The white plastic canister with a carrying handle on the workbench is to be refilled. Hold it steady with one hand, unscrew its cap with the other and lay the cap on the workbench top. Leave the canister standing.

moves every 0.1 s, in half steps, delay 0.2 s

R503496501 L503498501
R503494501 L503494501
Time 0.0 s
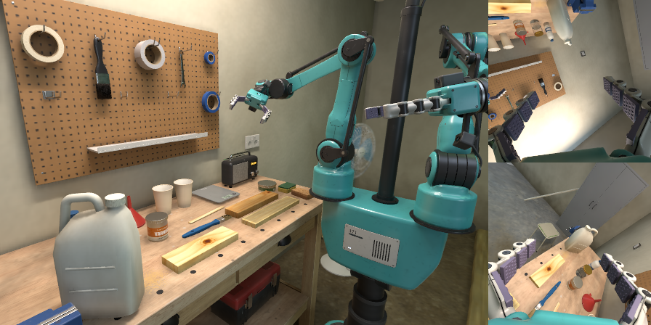C515 R502522515471536412409461514116e594468502 L563510388403520514484490402116e663470474

R503484501e500486500 L503484501e500486500
R504468500e500470500 L503468501e500470500
R504450500e500454500 L503450501e500454500
R504436500e501446497 L504436500e501446502
R503430501e503444497 L504430500e501444504
R503432501e502444499 L504432500e501444502
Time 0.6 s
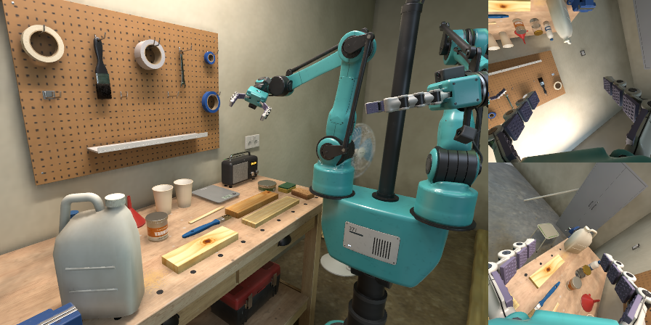C515 R502518515471536412409461514116e594464502 L563507388403520514484490402116e663467474

R503438501e500444500 L503438501e500444500
R503440501e500444500 L503442501e500444500
R503442501e500444500 L503442501e500444500
R503442501e500444500 L503442501e500444500
R503440501e500444500 L503440501e500444500
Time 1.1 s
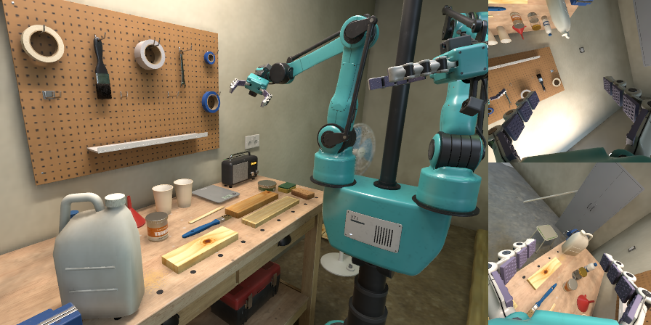C515 R502505515471536412409461514116e595451501 L563493388403520514484490402116e663453474

R503440501e500444500 L503440501e500444500
R504442500e500444500 L503442501e500444500
R504444500e500444500 L504444500e500444500
R504448500e498444501 L504448500e499444498
R503456501e495444504 L504456500e498444494
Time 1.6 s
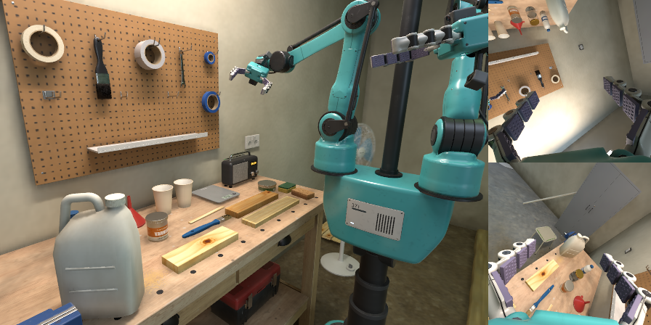C515 R502494515471536412409461514116e595442501 L563483388403520514484490402116e663445474

R503470501e495460504 L503470501e499458496
hold
hold
hold
hold
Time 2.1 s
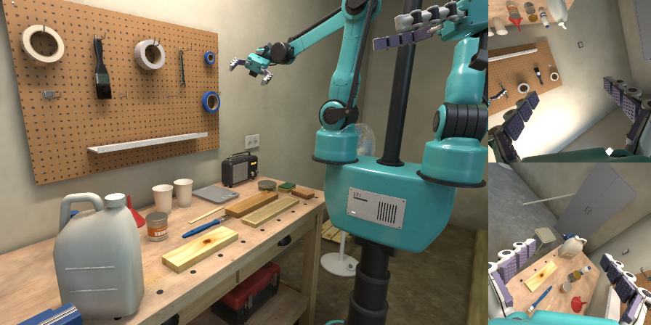C515 R502487515471536412409461514116e594433502 L563476388403520514484490402116e663435474

R491504482503504497496 L485512506487504500500
R475516460508508493488 L460530508470510500500
R453532430516514486500 L426558515449518500500
R435546405520520480482 L399578516432526500500
R425554389525524476500 L381592519421530500500
R420560383527526475493 L374598522415532500500
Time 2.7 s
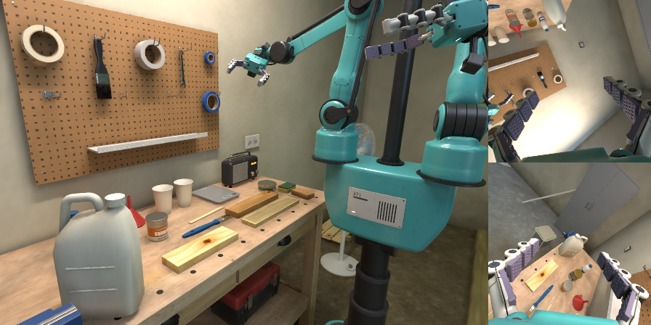C515 R499490510469540414408464516104e596433501 L558480389404521516479477405116e663434469

R419560381528526477500 L372602522413532501500
R417560381528526477492 L371602525410532499500
R417558381528526477500 L371602525410532499500
R417558380528528477493 L371602525410532499500
R417558380526528478500 L371602525412532499500
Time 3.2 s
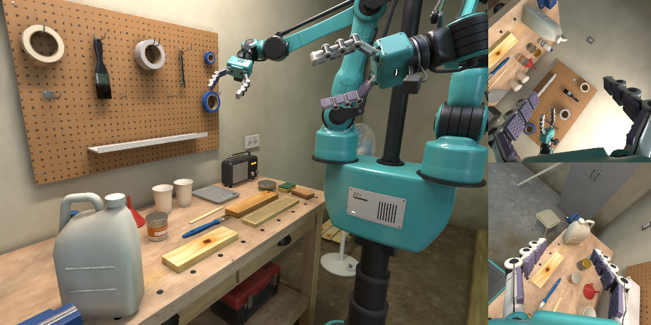C515 R481503485466562430406478526081e600433507 L531501393408532521462428443116e649432446

R418558377525528476492 L370602523412532499500
R418558377525526476500 L372602522412532499500
R418558377527526475493 L372602522410532499500
R416560378528526477500 L371602520410532499500
R418560377528526477496 L369600521410532499500
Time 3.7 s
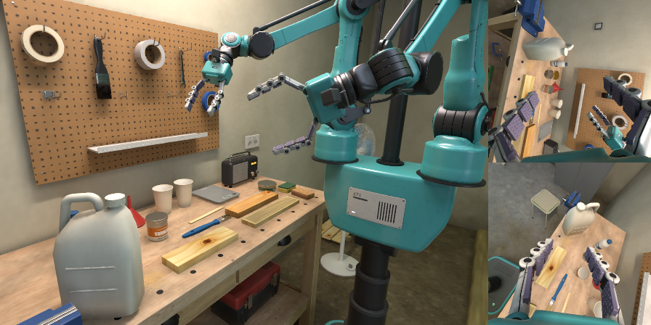C515 R464516461468579448409489540062e581432508 L504522398412544518456410502116e628438434

R418560377527526475500 L371600520410532499500
R420558376527526475500 L372600522410532499500
R420558376525526476500 L372600522410532499500
R420558378525526476500 L371600520413532501500
R421558380525526476500 L371600520413532501500
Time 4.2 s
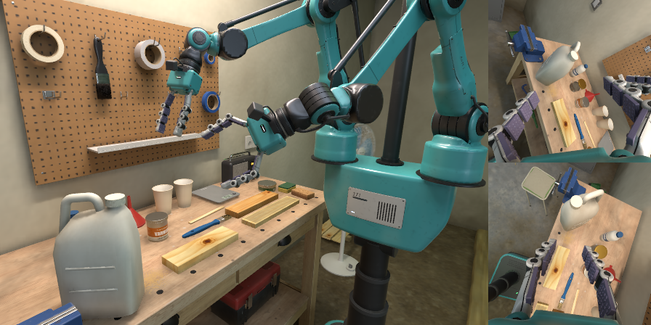C515 R446528437476592470416496554053e553440494 L478543402415551508464431562116e604451431

R424556383526524478500 L375596519415532500500
R432552393525522480500 L386588519421528500500
R442544408519518482500 L402576517430524501500
R456534429514516486500 L424558513445518501500
R470524449511512489500 L444542510458514501500
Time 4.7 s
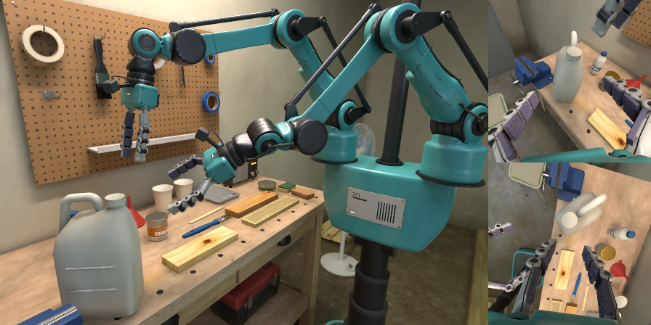C515 R430540414489599490425499566053e527465474 L453562406415552496482477596116e584470432

R487514471 L468524506
L484510504487504500500
hold
L503496501
hold
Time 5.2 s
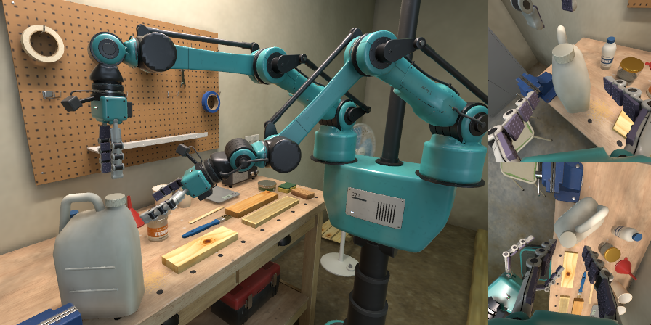C515 R424545406495600497430499571053e519483466 L443570408414550491490499599116e579478434

hold
hold
hold
R507494502 L506494500
R509492501 L506492500
